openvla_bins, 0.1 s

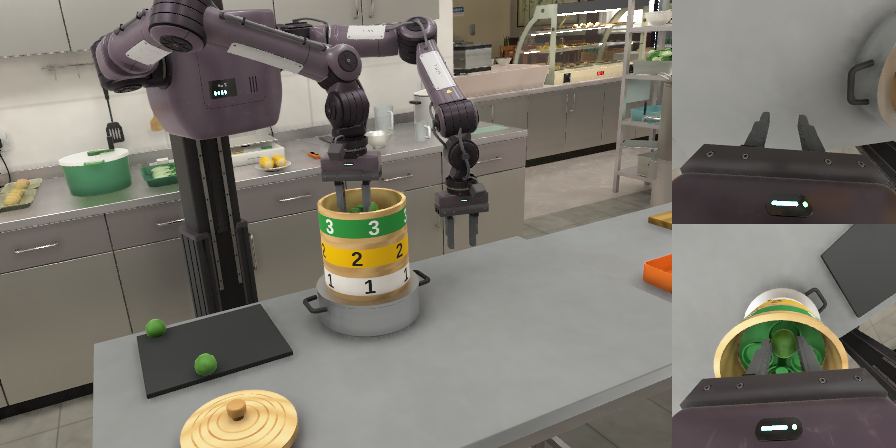R 38 -20 1093, 8 94 33, -97 0 23, 36. L 290 41 1271, 8 94 32, -99 11 -8, 40. Base. Camera 584, -8 -94 -33

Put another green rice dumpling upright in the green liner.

129 131 129 128 128 128 83 128 128 128 128 128 128 94 128 128 128
